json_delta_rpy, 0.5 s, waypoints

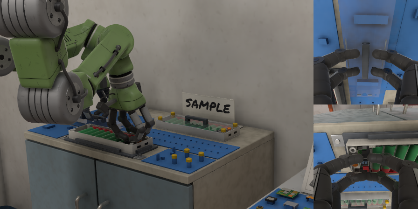R 404 -92 27, 20 0 -98, 1 100 0, 6, tips 18 -11 131, 18 11 131, -18 5 129, -18 -5 129. L 510 156 14, 0 0 -100, 100 -1 0, 19, tips 18 18 130, 18 -18 130, -18 -18 130, -18 17 130. Base. Camera -505 -939 427, 74 63 -24, 64 -77 -4

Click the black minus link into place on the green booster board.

{"right": {"position": {"x": -1.2, "y": 0.3, "z": -10.3}, "rotation": {"roll": -0.3, "pitch": -2.3, "yaw": 0.0}, "grip": 0.00, "thumb": {"thumb_x": 0.3, "thumb_y": 10.9, "thumb_z": -7.8}, "index": {"index_x": 0.0, "index_y": -16.0, "index_z": -10.0}, "middle": {"middle_x": 0.0, "middle_y": -12.0, "middle_z": -7.9}, "ring": {"ring_x": 0.0, "ring_y": 11.9, "ring_z": -7.8}}, "left": {"position": {"x": -0.4, "y": 0.0, "z": -1.3}, "grip": 0.16, "thumb": {"thumb_x": 0.0, "thumb_y": 0.3, "thumb_z": -0.7}, "index": {"index_x": 0.0, "index_y": -0.5, "index_z": -0.2}, "middle": {"middle_x": 0.0, "middle_y": -0.1, "middle_z": -0.1}, "ring": {"ring_x": 0.0, "ring_y": 0.6, "ring_z": 0.2}}, "base": {"forward": 0.2, "left": 0.1, "turn_left": 0.0}}
